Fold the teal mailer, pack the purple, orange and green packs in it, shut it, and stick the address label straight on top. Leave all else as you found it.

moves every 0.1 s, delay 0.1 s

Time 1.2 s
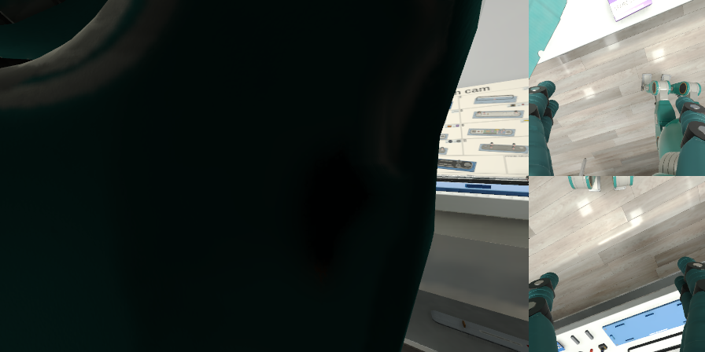C504 R550470275500600500447500585126t500425646i512574647m488574647e590426215 L496456350500600500553500415126t500575645i512426647m488426647e431423325 E558504

hold
R500498500 L500498500
R500494500e503504505 L500494500e499500505
R499488500e504504507 L499488499e499498509
R499484500e502498506 L500483500e499493509
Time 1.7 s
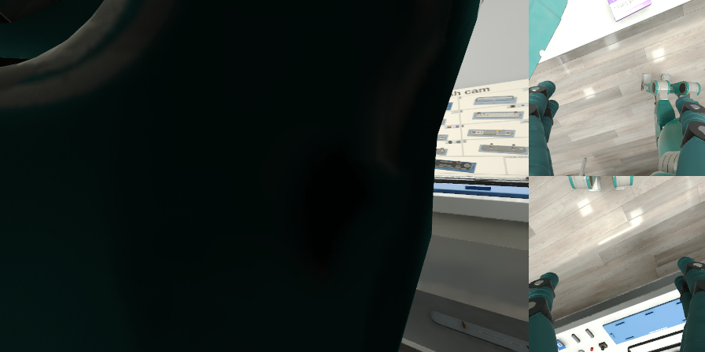C504 R550469275500600500447500585126t500425646i512574647m488574647e591429217 L496456350500600500553500415126t500575645i512426647m488426647e430425327 E558505

R499479500e500493505 L500479500e500489508
R500474500e499489505 L500475500500500499500e501486507
R500473500500500499500e498487504 L499474500e501484506
R499475500e498485502 L499475500e501483504
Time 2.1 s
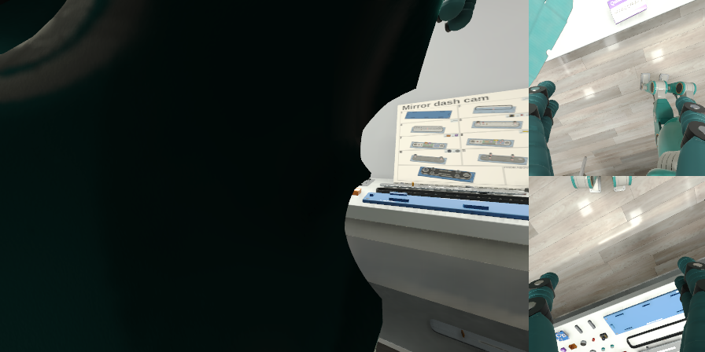C504 R549467274500600500447500585126t500425646i512574647m488574647e590434218 L495454349501600500553500415126t500575645i512426647m488426647e430429329 E558504

R499479500e498485501 L500479499e501483504
R500480499500500500500e498484499 L500480499e500482503
R500479500e498483499 L500479500501500500500e500481502
R500478500e497482499 L499477500e499480501
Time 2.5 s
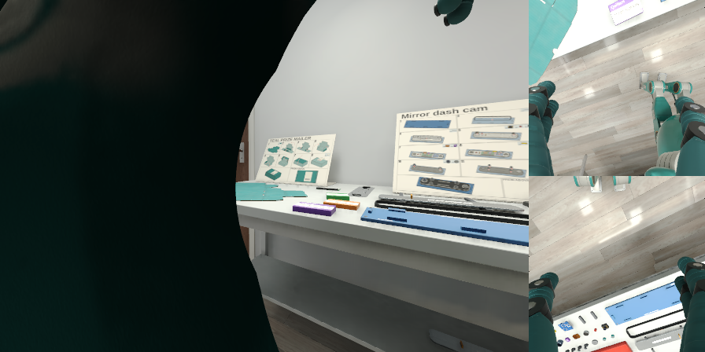C504 R548467274501600500447500585126t500425646i512574647m488574647e588436218 L494453348501600500553500415126t500575645i512426647m488426647e429430330 E558504

R499477500e496481499 L499477500e499479500
R499479500501500499500e496481498 L500479500e498478499
R500480500e496482498 L500480499500500499500e497477498
R500478499e495481497 L499478499e496475496
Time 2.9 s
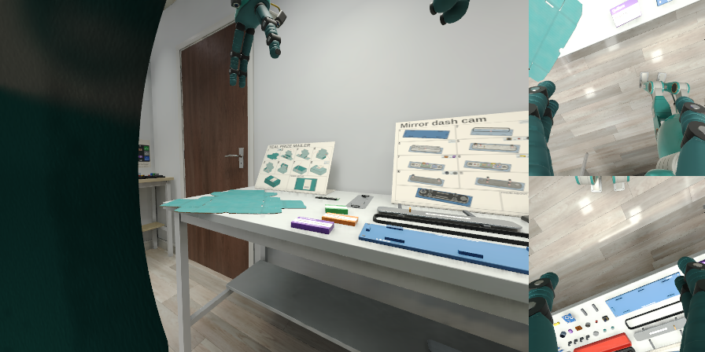C504 R547467273502600501447500585126t500425646i512574647m488574647e585438217 L492454348501600501553500415126t500575645i512426647m488426647e428431329 E558505

R499478499e494480497 L499478500e497473495
R499480500e493480496 L499480500e496471493
R499480500e492480495 L499480500e496468490
R500480500e491481495 L500480500e496466488
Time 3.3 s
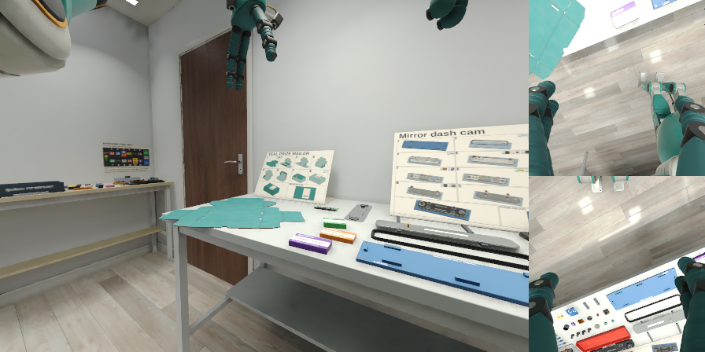C504 R545469272502600501447500585126t500425646i512574647m488574647e582441215 L491456347502600501553500415126t500575645i512426647m488426647e425431326 E558504

R500480500e490482495 L500480500e497464486
R501482500e488484494 L500482500e499463484
R502488501e487488493 L501487501500500500500e501463483
R502494502499500501500e488493494 L503493502500500501500e505469485
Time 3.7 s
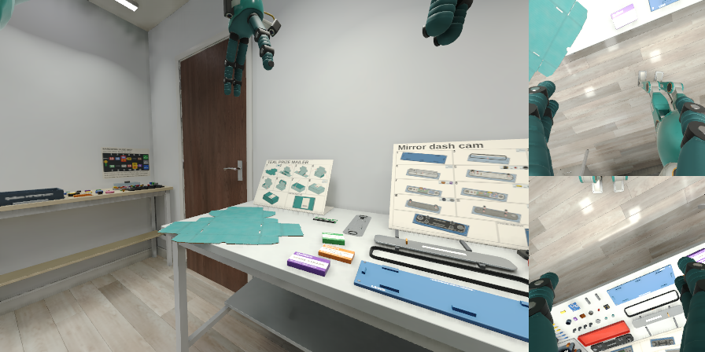C504 R544473271502600501447500585126t500425646i512574647m488574647e576446212 L490460346502600501553500415126t500575645i512426647m488426647e424428320 E558505

R502500502499500502500e493501499 L504500503499500501500e507483492
R503505501e500508502 L503505503
Re502504502
hold
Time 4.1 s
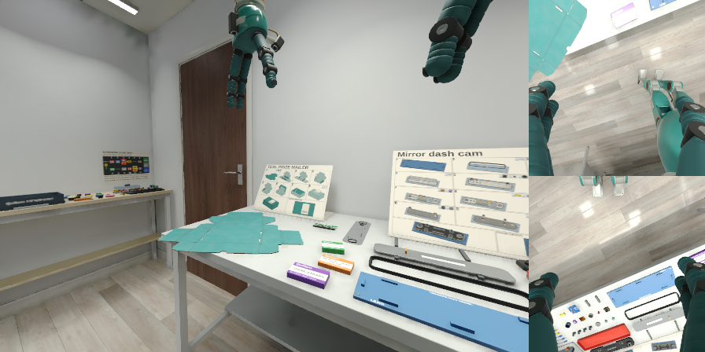C504 R545480272499600499447500585126t500425646i512574647m488574647e573451210 L491466347500600500553500415126t500575645i512426647m488426647e426424315 E558504

L498497499500500500500
R499497499 E442500
hold
hold
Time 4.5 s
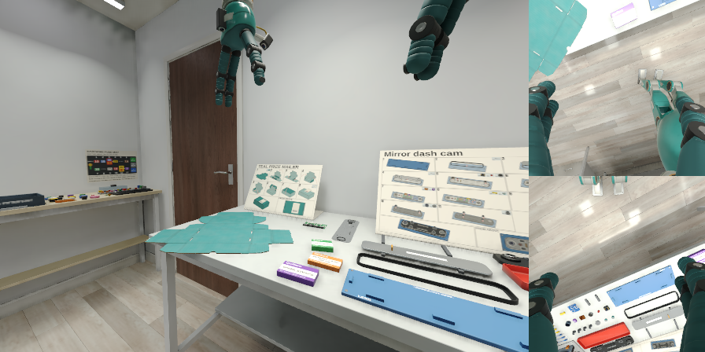C504 R540479276500600500439500579126t500425646i512574647m488574647e574451218 L479465346500600499561500421126t500575645i512426647m488426647e417424308 E552504

hold
hold
hold
hold
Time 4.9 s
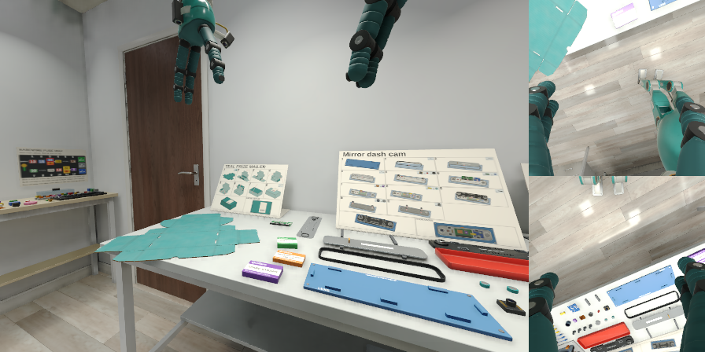C504 R535479280500600500431500573126t500425646i512574647m488574647e575451226 L467465343500600500569500428126t500575645i512426647m488426647e409424299 E546505

E490502
E467507
E435515
E402523
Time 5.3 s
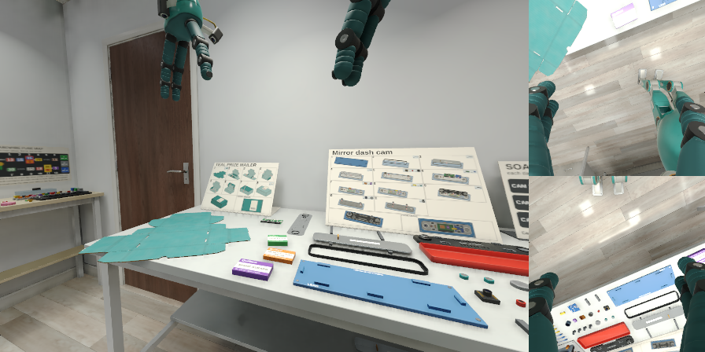C505 R530478283500600500426500567126t500425646i512574647m488574647e574450232 L458464340500600500574500433126t500575645i512426647m488426647e404424292 E542505

E376529
E362532
E363532
E378529
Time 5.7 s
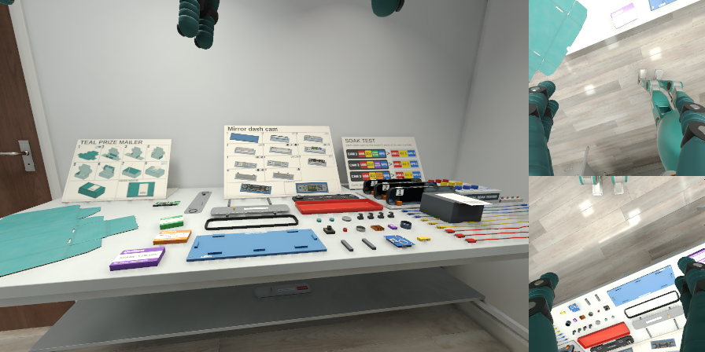C513 R492475291500600500401500514126t500425646i512574647m488574647e557447273 L400461297500600500599500486126t500575645i512426647m488426647e382420227 E507513

E405522
E441514
hold
hold
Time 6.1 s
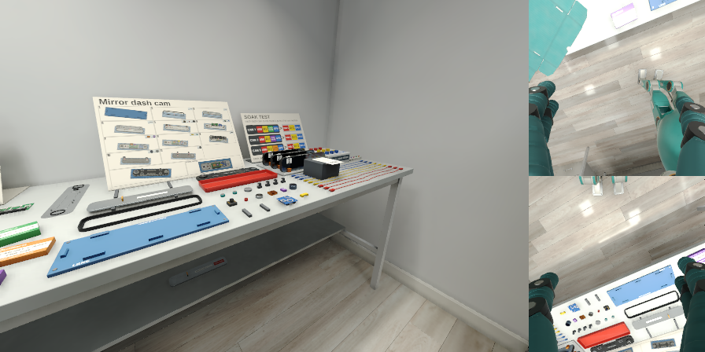C518 R472473285500600500402500482126t500425646i512574647m488574647e539445289 L382459263500600500598500518126t500575645i512426647m488426647e387418191 E489518

hold
hold
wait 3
B502502504
B507506512
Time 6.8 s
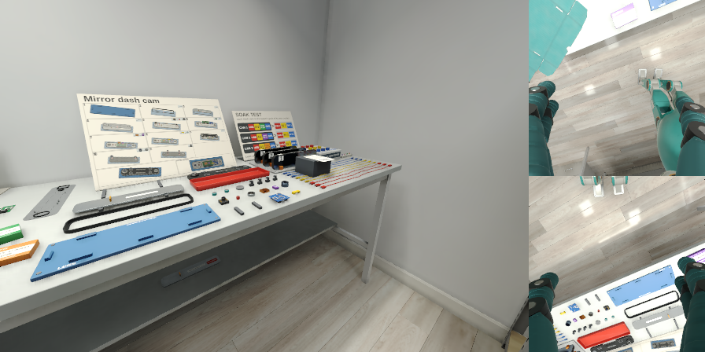C518 R470472285500600500402500480126t500425646i512574647m488574647e538445290 L381459260500600500598500520126t500575645i512426647m488426647e388418188 E488518

B512511522
B517516532
B522520541
B526524549
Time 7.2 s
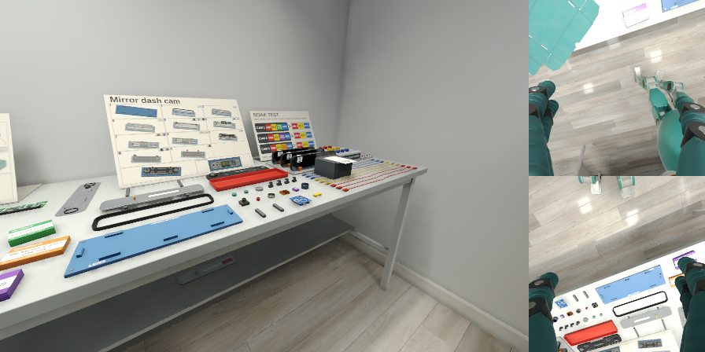C518 R470472285500600500402500480126t500425646i512574647m488574647e540445288 L381459260500600500598500520126t500575645i512426647m488426647e389418189 E488518

B529528556
L499501500 B533532563
B535535569
B537537573
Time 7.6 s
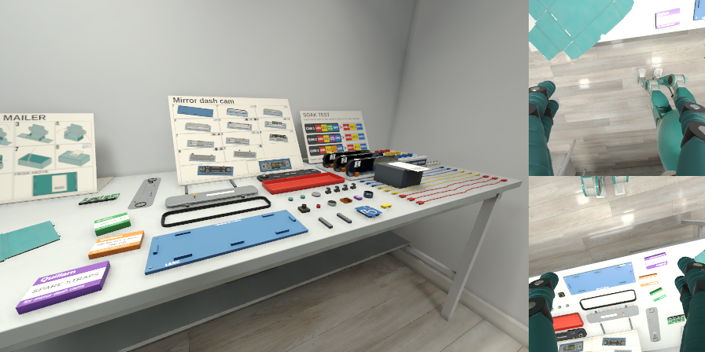C518 R470472285500600500402500480126t500425646i512574647m488574647e542445287 L381459260500600500598500520126t500575645i512426647m488426647e389418189 E488518

B539539576
B540540578
B541540580
B541540580
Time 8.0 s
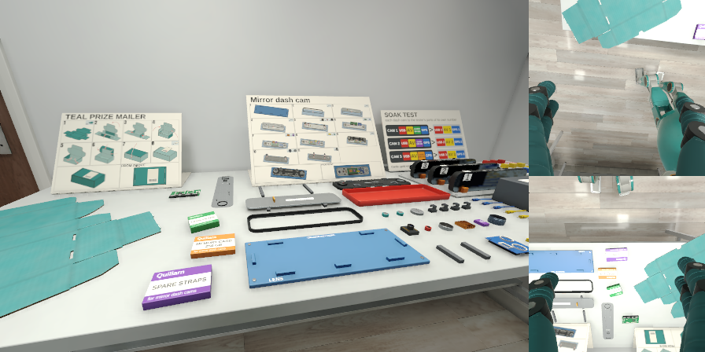C518 R470472285500600500402500480126t500425646i512574647m488574647e543445286 L381459260500600500598499520126t500575645i512426647m488426647e390418189 E488518

B540540578
B538539575
B537537572
B535534568
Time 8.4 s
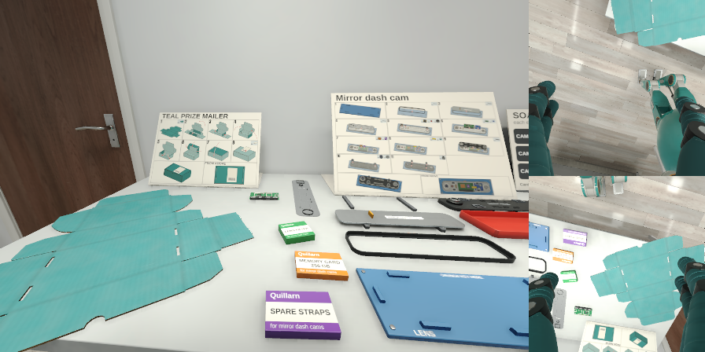C518 R470472285500600500402500480126t500425646i512574647m488574647e543445287 L381459260501600500598499520126t500575645i512426647m488426647e390418189 E488518

R500499499500500500500 B531531561
B528527554
B525523547
B520519539
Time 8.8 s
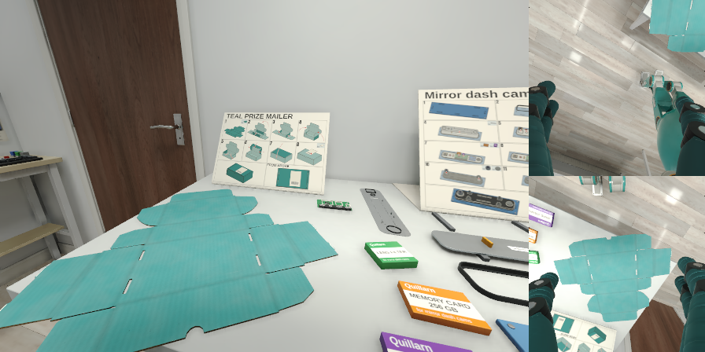C518 R470472285500600500402500480126t500425646i512574647m488574647e541444288 L381459260501600500598499520126t500575645i512426647m488426647e389418189 E488518

R502500500 B516514530
B511509520
B506505511
hold
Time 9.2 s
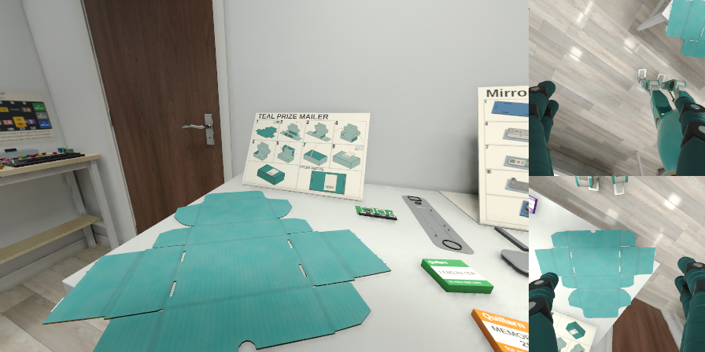C518 R470472285500600500402500480126t500425646i512574647m488574647e538444289 L381459260501600500598499520126t500575645i512426647m488426647e388418188 E488518

hold
hold
hold
hold
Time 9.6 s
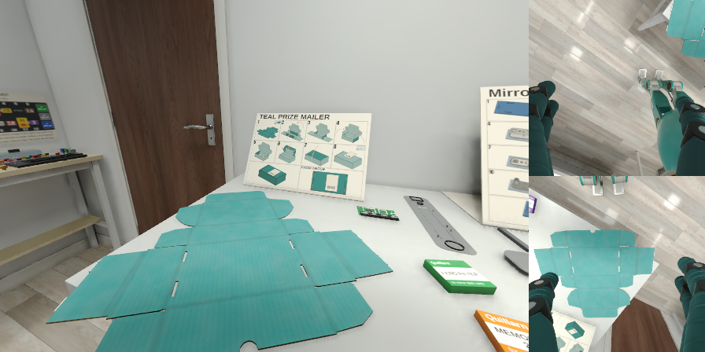C518 R470472285500600500402500480126t500425646i512574647m488574647e537445290 L381459260500600500598500520126t500575645i512426647m488426647e388418188 E488518

hold
hold
hold
E507506
E523522
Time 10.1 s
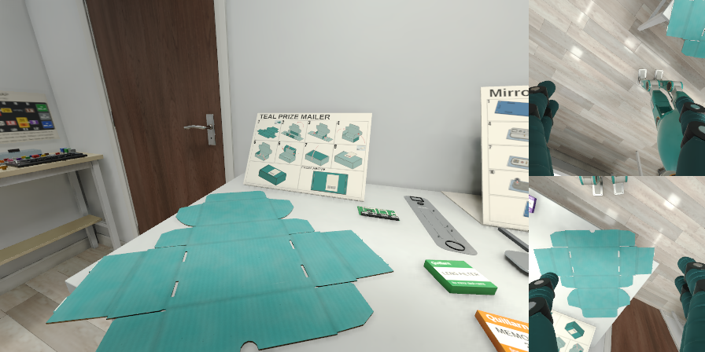C518 R470472285500600500402500480126t500425646i512574647m488574647e538445290 L381459260500600500598500520126t500575645i512426647m488426647e388418188 E488518

E537537
E537537
hold
hold
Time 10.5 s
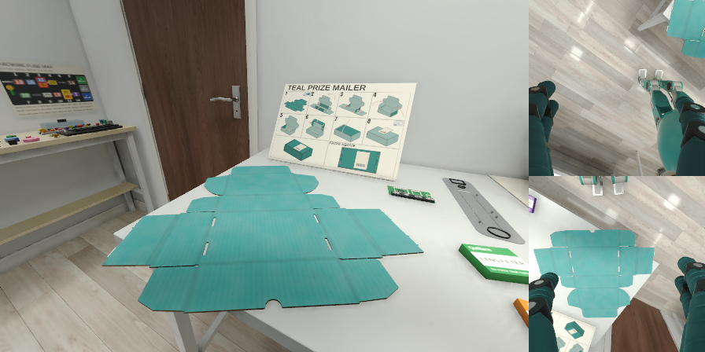C526 R479469288500600500400500493126t500425646i512574647m488574647e546441284 L387455276500600500600500507126t500575645i512426647m488426647e384415204 E496526

hold
hold
hold
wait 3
L502502501501499498500
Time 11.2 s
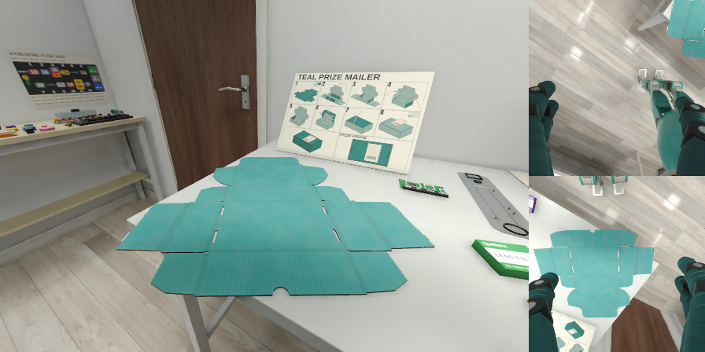C527 R480468289500600500400500496126t500425646i512574647m488574647e547441283 L389455279500600500600500504126t500575645i512426647m488426647e383414207 E497527

L504505503502497495500
L507508505504495492500e495504495
L510511507506493488500e494504492
L514512509507491485500e491508491
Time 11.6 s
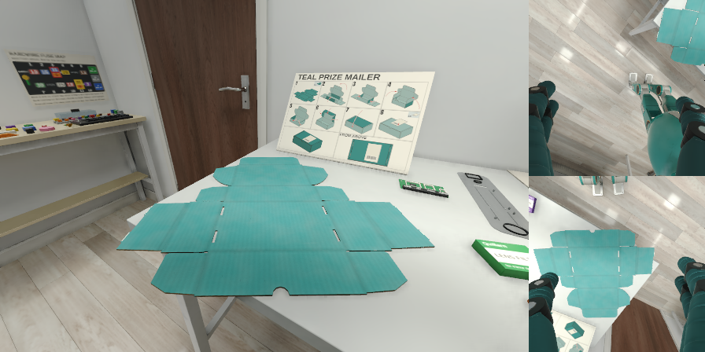C527 R480468289500600500400500496126t500425646i512574647m488574647e547441283 L392458281512599506599487511126t500575645i512426647m488426647e381416205 E497527

L518513511507488481500e489511491
L522513514507485476500e487514491
L525509517507483472500e485516490
L528507519505481469500e484519492
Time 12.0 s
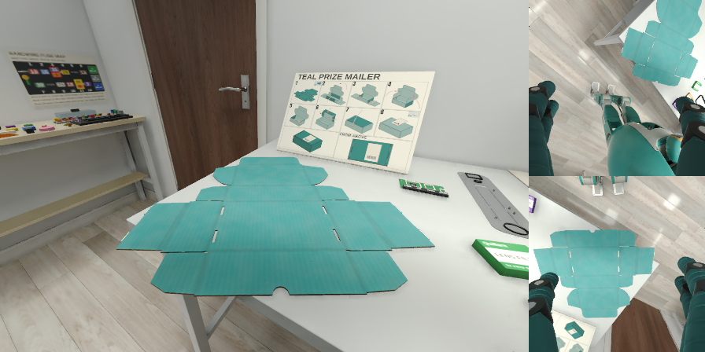C527 R480468289500600500400500496126t500425646i512574647m488574647e547440283 L400462286537591519587459526126t500575645i512426647m488426647e378420202 E497527

L529504521503478466500e484521493
L529502524499476462500e483524495
L527499527496474459500e484525498
L524498528492473458500e485525500
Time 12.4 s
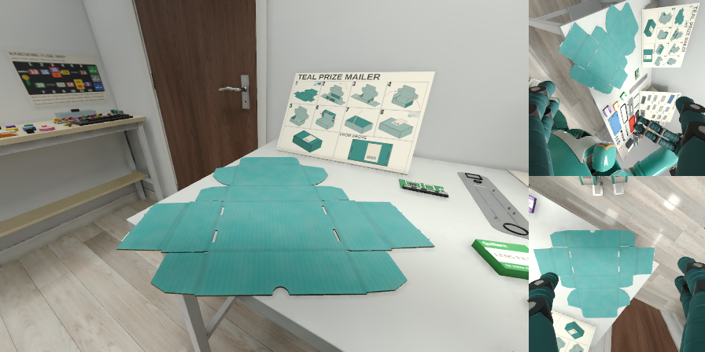C527 R480468289500600500400500496126t500425646i512574647m488574647e547441283 L414463296569561539541423548126t500575645i512426647m488426647e371429199 E497527

L520501529487473457500e486527504
L516503530482473457500e488525507
L515513529477474457500
L513521527473476459500
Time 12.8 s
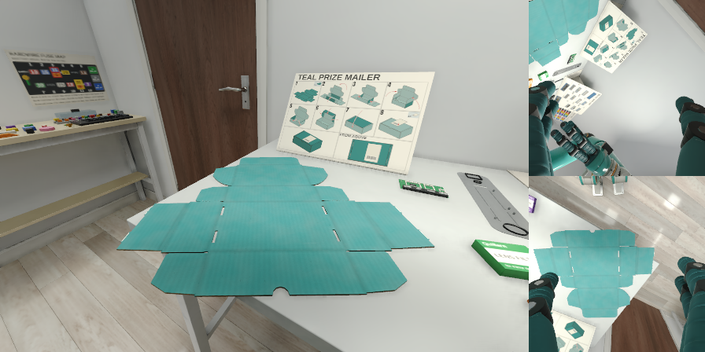C527 R480468289500600500400500496126t500425646i512574647m488574647e547441283 L422463310576524560468434568126t500575645i512426647m488426647e364440201 E497527

L514531523470477462500e492523517
L516540518467479466500e495518518
L520546511465481470500e498514521
L522552503464483475500
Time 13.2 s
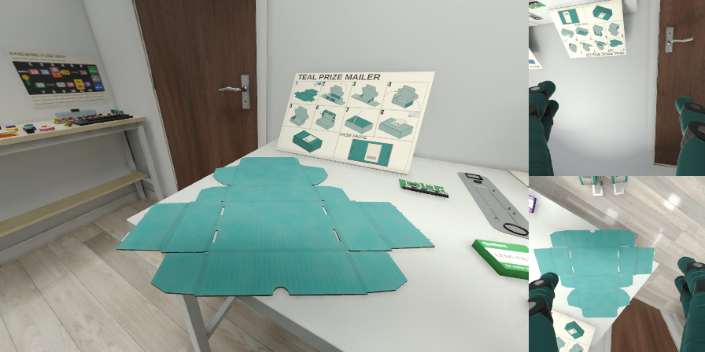C527 R480468289500600500400500496126t500425646i512574647m488574647e547440283 L429477319564517575424499565126t500575645i512426647m488426647e361450208 E497527

L524554494464485480500
L524554487465487484500e501509519
L523549482468489488500e503503519
L521544478471490492500e504502518
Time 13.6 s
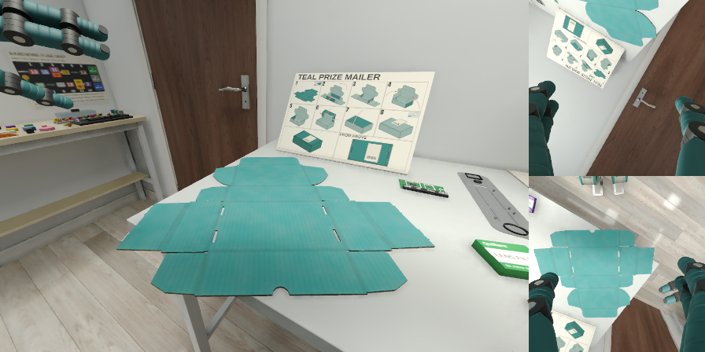C527 R480468289500600500400500496126t500425646i512574647m488574647e547441283 L439501316556540573420550535126t500575645i512426647m488426647e361456217 E497527

L518540476474492495500
L514531477478494497500
L511523480483496499500
L508516485489498500500e503499508
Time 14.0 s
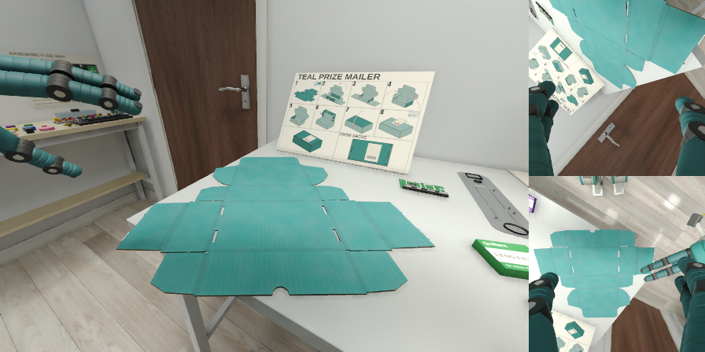C527 R480468289500600500400500496126t500425646i512574647m488574647e547440283 L446517306552560560422563505126t500575645i512426647m488426647e363457223 E497527

L504509492494499500500
L501503497
L500502499499500500500
hold
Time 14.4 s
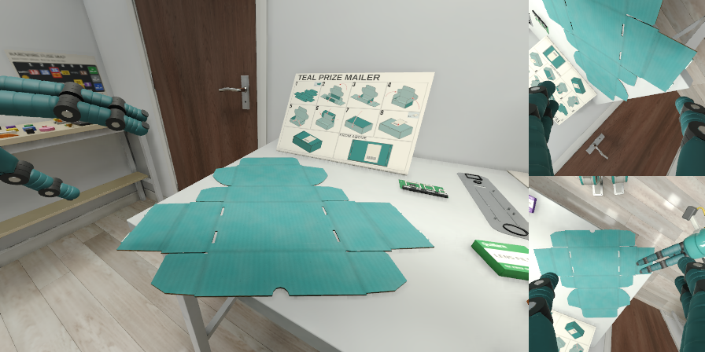C527 R480469289500600500400500496126t500425646i512574647m488574647e547441283 L448521302551565556422563498126t500575645i512426647m488426647e363457225 E497527

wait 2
Lt500505498i500495498m500495498
Lt500514492i500486493m500486493
Lt500522484i500477486m500477486
Lt500521482i500477484m500477484
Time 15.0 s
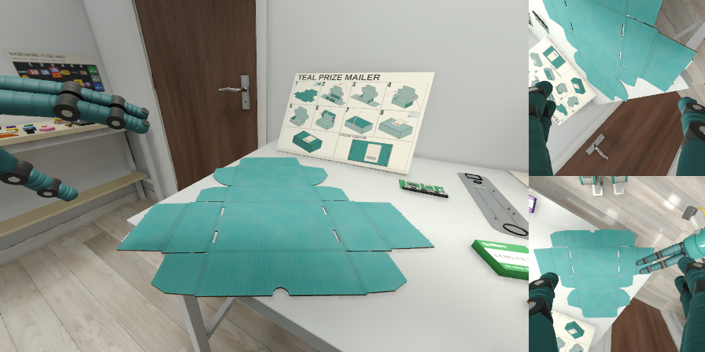C527 R480468289500600500400500496126t500425646i512574647m488574647e547441283 L448521303551565556422563498126t500580643i512421644m488421644e363457225 E497527

Lt500515487
hold
Lt500503498
hold
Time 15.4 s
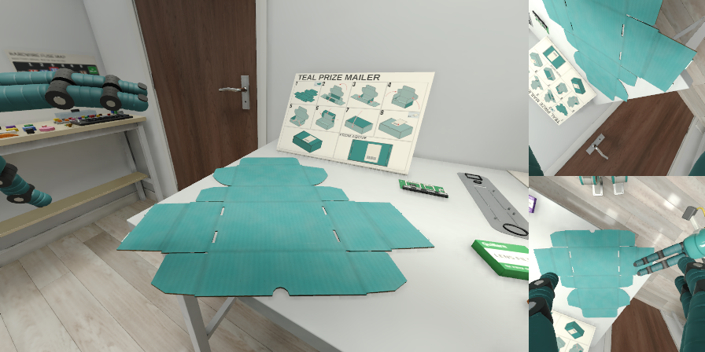C527 R480468289500600500400500496126t500425646i512574647m488574647e547441283 L448521303551565556422563498126t500601626i512399630m488399630e363457225 E497527

hold
Rt500495498i500505498m500505498
Rt500486491i500515492m500515492
Rt500478485i500523486m500523486
Rt500478482i500523484m500523484
Ri500516488m500516488
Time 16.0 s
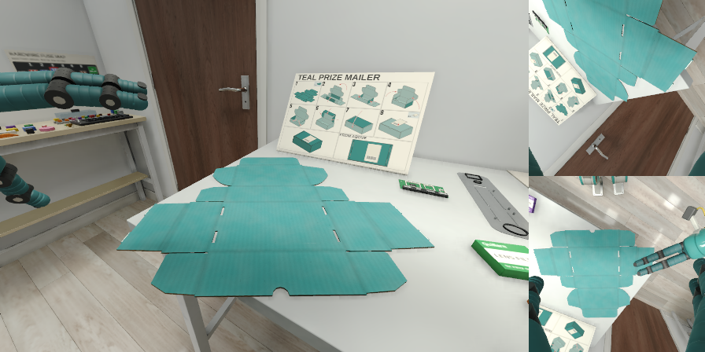C527 R480468289500600500400500496126t500409635i512591638m488591638e547441283 L448521303551565556422563498126t500602626i512399629m488399629e363457225 E497527

Rt500493493
hold
hold
R503506503t500504504i500495503m500495503e506499501 L503504498497499501500t500496504i500505503m500505503
